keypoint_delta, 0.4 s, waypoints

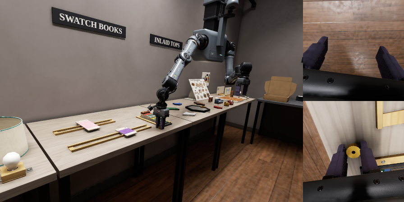R 78 367 996, 0 100 0, -72 0 70, 28. L 725 159 1287, 0 100 0, 83 0 56, 94. Base. Camera 382, 1 20 98, 100 -6 0

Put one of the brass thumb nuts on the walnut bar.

R499495500490499511511499490
